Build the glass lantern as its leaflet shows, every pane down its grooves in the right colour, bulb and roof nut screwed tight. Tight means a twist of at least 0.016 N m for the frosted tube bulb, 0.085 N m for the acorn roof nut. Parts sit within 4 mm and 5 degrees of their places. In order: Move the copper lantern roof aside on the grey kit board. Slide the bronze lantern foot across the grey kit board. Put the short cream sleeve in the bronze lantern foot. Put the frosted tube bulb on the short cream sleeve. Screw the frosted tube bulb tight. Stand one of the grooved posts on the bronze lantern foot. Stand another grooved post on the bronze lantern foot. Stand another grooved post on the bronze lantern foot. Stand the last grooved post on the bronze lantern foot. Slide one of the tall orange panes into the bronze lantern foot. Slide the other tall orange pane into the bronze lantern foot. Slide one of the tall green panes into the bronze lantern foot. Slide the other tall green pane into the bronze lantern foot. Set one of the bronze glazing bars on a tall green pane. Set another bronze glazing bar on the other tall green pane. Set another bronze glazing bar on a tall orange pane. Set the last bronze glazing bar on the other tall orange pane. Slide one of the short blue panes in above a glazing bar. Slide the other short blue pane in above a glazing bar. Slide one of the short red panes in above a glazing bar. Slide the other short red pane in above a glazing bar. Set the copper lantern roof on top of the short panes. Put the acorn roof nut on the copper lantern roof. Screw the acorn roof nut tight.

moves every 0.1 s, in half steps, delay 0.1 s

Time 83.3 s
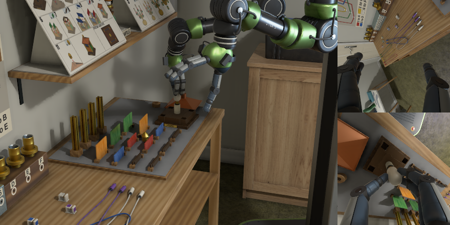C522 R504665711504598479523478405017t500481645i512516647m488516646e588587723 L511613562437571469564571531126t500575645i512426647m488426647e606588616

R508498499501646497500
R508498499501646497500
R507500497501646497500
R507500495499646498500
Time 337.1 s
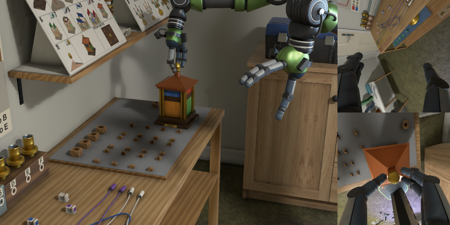C522 R504641710505599516533483593030t500476645i512523647m488523646e593570710 L555611541437571469563571532126t500575645i512426647m488426647e650585596

R504496498497356499500
R504498500497356499500
R504496500499358498500
R505498502499358498500
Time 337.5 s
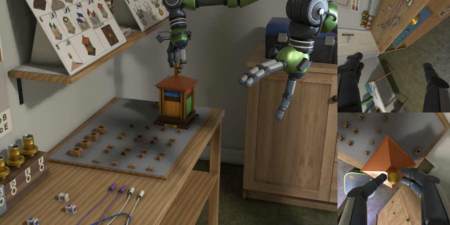C522 R504641710492599514452483586030t500476645i512523647m488523646e585565710 L555611541437571469563571532126t500575645i512426647m488426647e650585596

R505496502499358498500
R505498502499358498500
R505498502499358498500
R503498503500356500500
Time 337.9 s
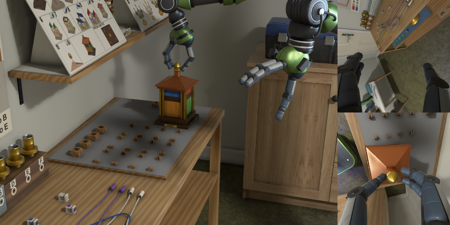C522 R504641711484599504404483523030t500476645i512523647m488523646e580560709 L555611541437571469563571532126t500575645i512426647m488426647e650585596

R503496503502356499500
R503498503502356499500
R501498502502356499500
R502498504502356499500
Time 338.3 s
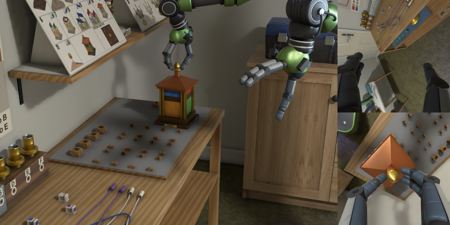C522 R504640711486599490419483444030t500476645i512523647m488523646e581561706 L555611541437571469563571532126t500575645i512426647m488426647e650585596

R501498502502358499500
R501498502502358499500
R500498500503358501500
R501498502501358502500
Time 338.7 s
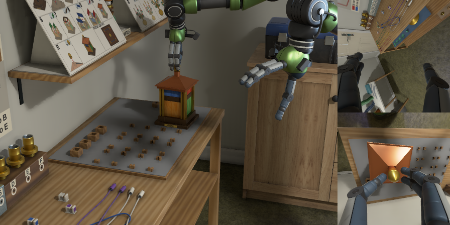C522 R503640711498599484487484402030t500476645i512523647m488523646e586566704 L555611541437571469563571532126t500575645i512426647m488426647e650585596

R501498502501364502500
R501498502501384502500t500504500i500495500m500496500
R501498502502424504500
R501498502501462502500t500504500i500495500
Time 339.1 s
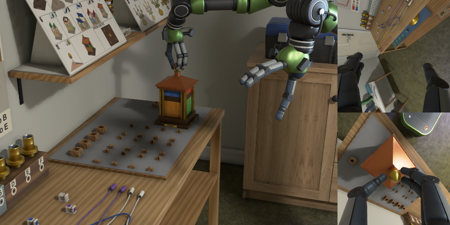C522 R503640711510599487557484419027t500478645i512521647m488522646e593571705 L555611541437571469563571532126t500575645i512426647m488426647e650585596

Rt500504500i500495500m500496500
Rt500504500i500495500m500496500
Rt500504501i500500499
Rt500499500i500501499m500496500
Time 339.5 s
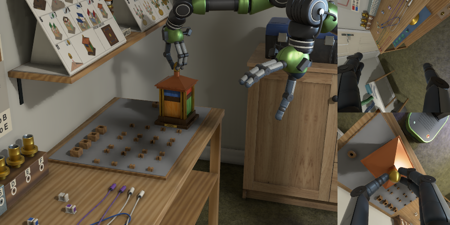C522 R503640711511599488565484426019t500482645i512517647m488518646e595571705 L555611541437571469563571532126t500575645i512426647m488426647e650585596

Rt500502499i500497499m500499500
Rt500505498i500492499m500497499
Rt500506498i500492499
R503500501500510500500t500506498m500496498
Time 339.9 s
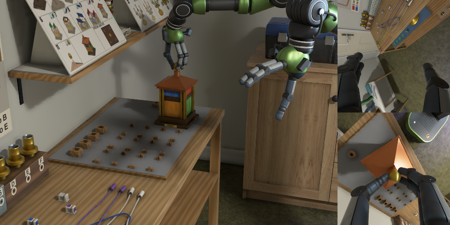C522 R503640711510599488565484425017t500483645i512517647m488517647e595572705 L555611541437571469563571532126t500575645i512426647m488426647e650585596

R504500500500538500500t500506498
R504500500500572500500
R504498500500606500500i500494498m500496499
R504498500500628500500t500506498
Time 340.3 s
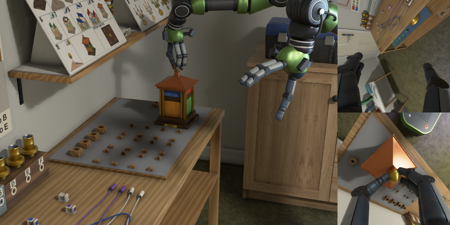C522 R504640711507599486544484411016t500483645i512516647m488517646e594571705 L555611541437571469563571532126t500575645i512426647m488426647e650585596

R505498502500638500500m500495499
R505498502502642499500t500507498i500493498
R507498501501644497500t500508497m500494498
R506498499501644497500m500495498
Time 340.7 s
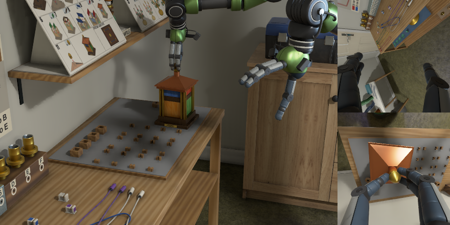C522 R504640711494599485467484407016t500483645i512516647m488516646e588567704 L555611541437571469563571532126t500575645i512426647m488426647e650585596

R506498499501644497500
R506498498499642498500
R506498498499642498500
R504498498499644498500
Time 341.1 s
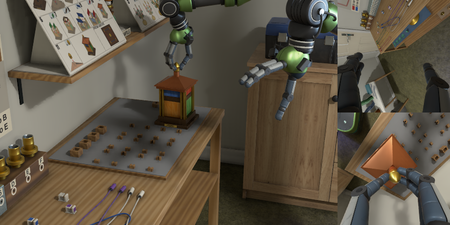C522 R504641710485599494409484462015t500483645i512516647m488516646e581561706 L555611541437571469563571532126t500575645i512426647m488426647e650585596

R503498497497644499500
R503498497497644499500
R501498497498644501500
R501498497498644501500
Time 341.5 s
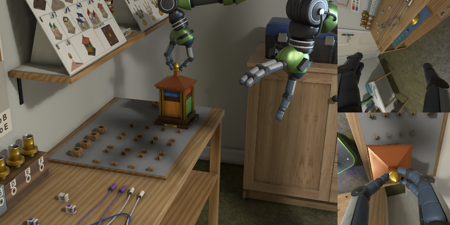C522 R504641710486599508410484542015t500484645i512516647m488516646e580560708 L555611541437571469563571532126t500575645i512426647m488426647e650585596

R498498496498644501500
R498498496496644502500
R499498498496644502500
R499498498497644503500
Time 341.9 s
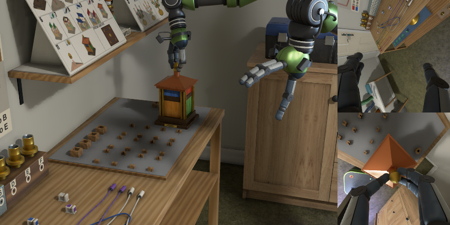C522 R504641710496599516471483594015t500484645i512516647m488516646e585564710 L555611541437571469563571532126t500575645i512426647m488426647e650585596

R497498499499644503500
R497498499499644503500
R498498501499644503500
R498498501499642503500
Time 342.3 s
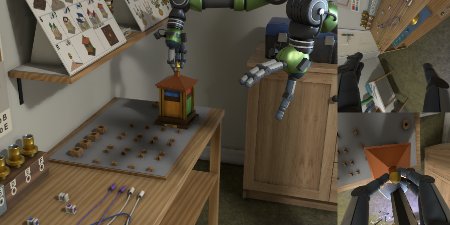C522 R504641710509599514550483585015t500484645i512516647m488516646e592570710 L555611541437571469563571532126t500575645i512426647m488426647e650585596

R498498501499636503500
R498498501499616503500
R498498501502576504500
R500498500501538502500
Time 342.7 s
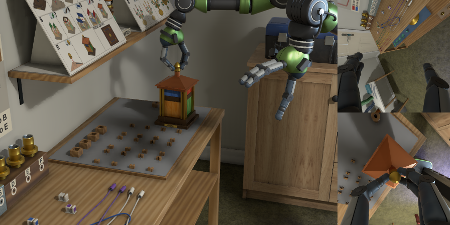C522 R503641710516599504595484528015t500484645i512516647m488516646e597573708 L555611541437571469563571532126t500575645i512426647m488426647e650585596

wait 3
Rt500506498
Rt500503499i500497499m500498499
Rt500499500i500501500m500501500
Rt500498500i500502500m500502500
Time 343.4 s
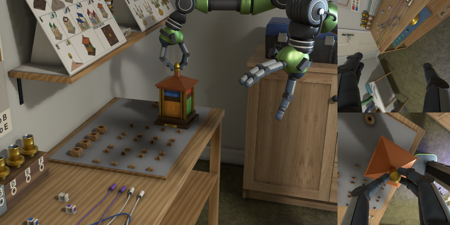C522 R503641710516599503597484518016t500483645i512516647m488516646e598573708 L555611541437571469563571532126t500575645i512426647m488426647e650585596

Rt500497500i500503500m500503500
Rt500496500i500504500m500504500
Rt500495500i500506500m500505500
Rm500503500
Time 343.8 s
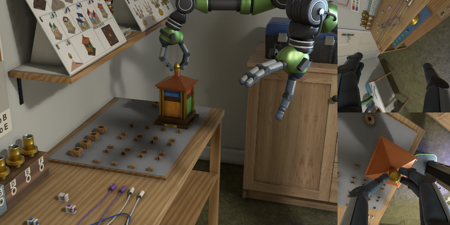C522 R503641710516599503597484518022t500480645i512519647m488519646e598573708 L555611541437571469563571532126t500575645i512426647m488426647e650585596

Ri500503499
Rm500501500
hold
R502498499500478500500
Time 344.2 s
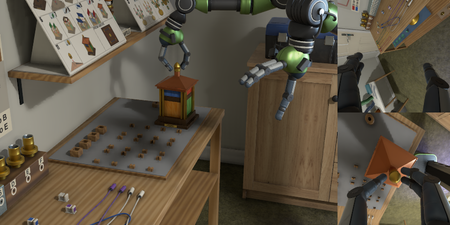C522 R503641710516599503597484518029t500476645i512523646m488523646e598573708 L555611541437571469563571532126t500575645i512426647m488426647e650585596

R504498498500446500500
R504498498500408500500
R504498498500382500500
R504498498498366501500i500499500
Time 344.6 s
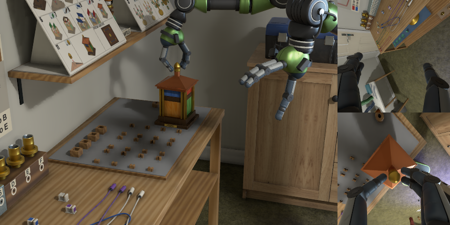C522 R504641710514599509585483550030t500476645i512524646m488523646e597573708 L555611541437571469563571532126t500575645i512426647m488426647e650585596

R504498498496360502500
R504498498496356502500
R504498498498356501500
R504498500498356501500
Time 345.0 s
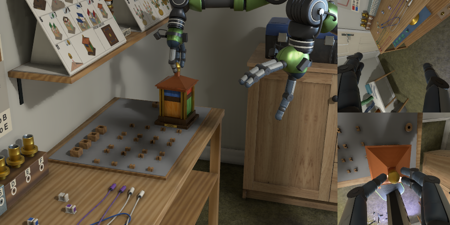C522 R504641710504599516522483596029t500476645i512523646m488523646e592570710 L555611541437571469563571532126t500575645i512426647m488426647e650585596

R504498500497358499500
R504496500497358499500
R506496499499358498500
R507498501499356498500
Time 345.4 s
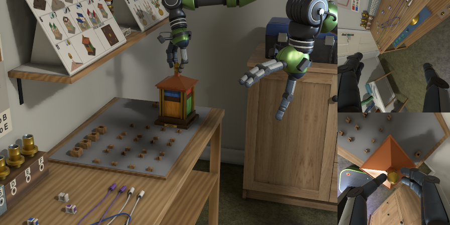C522 R504641710490599513444484581029t500476645i512523646m488523646e585564710 L555611541437571469563571532126t500575645i512426647m488426647e650585596

R505498502499356498500
R503498503499358498500
R503498503500358500500
R503496503502358499500
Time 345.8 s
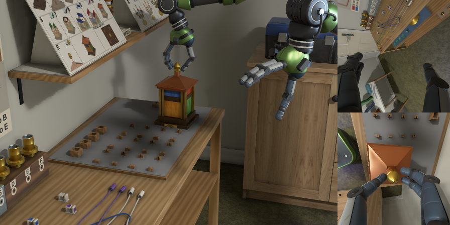C522 R504641711484599502402484513029t500476645i512523646m488523646e580560709 L555611541437571469563571532126t500575645i512426647m488426647e650585596

R503498503502356499500
R503498503502356499500
R502498504502356499500
R502498504502356499500
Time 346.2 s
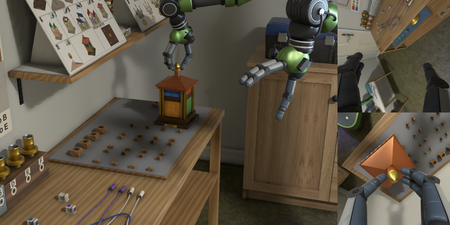C522 R504641711487599489425483436029t500476645i512523646m488523646e581562706 L555611541437571469563571532126t500575645i512426647m488426647e650585596

R501498502502356499500
R501498502502358499500
R501498502503358501500
R500498500501362502500
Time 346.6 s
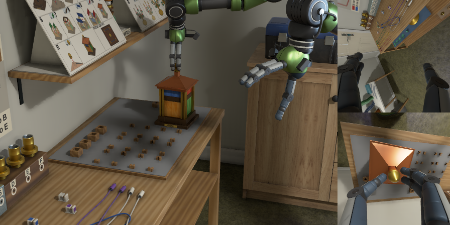C522 R504641711500599484497484401029t500476645i512523646m488523646e588567704 L555611541437571469563571532126t500575645i512426647m488426647e650585596

R500498500501370502500
R501498502501402502500
R501498502501444502500
hold
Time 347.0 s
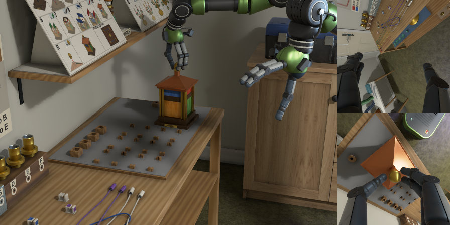C522 R504641711510599488561484422029t500476645i512523646m488523646e594571705 L555611541437571469563571532126t500575645i512426647m488426647e650585596

hold
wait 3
R504500500
Rt500503500i500497500m500496500
Ri500496500
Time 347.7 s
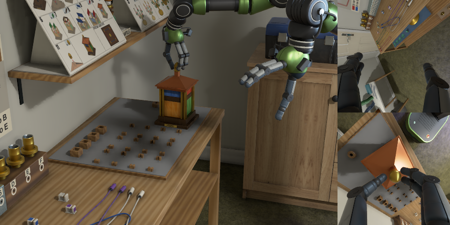C522 R503641711511599488565484425029t500476645i512523646m488523646e595572705 L555611541437571469563571532126t500575645i512426647m488426647e650585596

R504498500t500504500m500496500
Rt500504500i500496500m500496500
Ri500496500m500496500
Rt500504500i500496500m500496500
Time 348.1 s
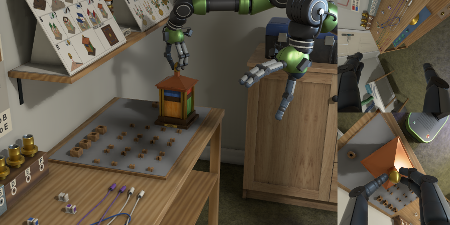C522 R504641711511599488565484425021t500480645i512519646m488519646e595572705 L555611541437571469563571532126t500575645i512426647m488426647e650585596

Rt500499500i500496500m500495500
Ri500496500m500501500
Rt500502499i500499499m500498499
Rt500508498i500497499m500496498
Rt500512496i500495497m500492497
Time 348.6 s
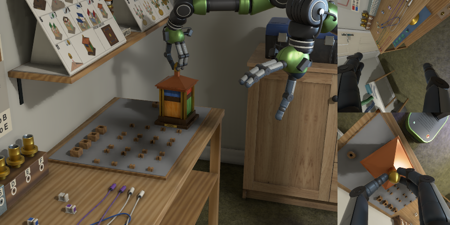C522 R504641711511599488565484425019t500480645i512515647m488517647e596572705 L555611541437571469563571532126t500575645i512426647m488426647e650585596

Rt500508497i500495498m500494498
R502498499500506500500t500507498
R503498501500532500500i500494498m500493498
R503498501500566500500
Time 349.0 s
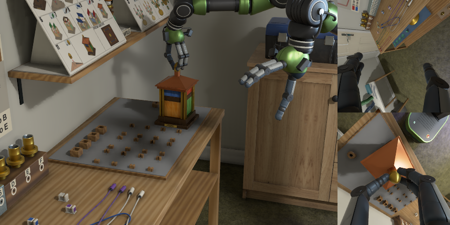C522 R504641711510599488564484425016t500483644i512516646m488516646e596572705 L555611541437571469563571532126t500575645i512426647m488426647e650585596

R504498500500600500500
R504498500500624500500t500507497
R505498502500636500500t500508497
R505498502502642499500t500509497i500493498m500492498
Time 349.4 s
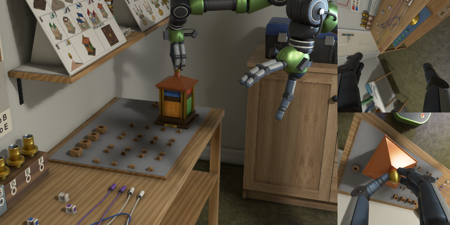C522 R504641711503599484521484404015t500483645i512515646m488516646e592569704 L555611541437571469563571532126t500575645i512426647m488426647e650585596

R505498502502642499500t500510497i500492498m500491497
R504498500501644497500
R504498500499644498500
R504498498499644498500i500492497
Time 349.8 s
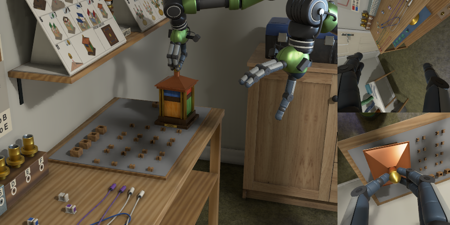C522 R504641711490599487444484419015t500484645i512515646m488516646e584564705 L555611541437571469563571532126t500575645i512426647m488426647e650585596

R504498498499642498500
R504498498499642498500
R504498498499644498500
R503498497497644499500
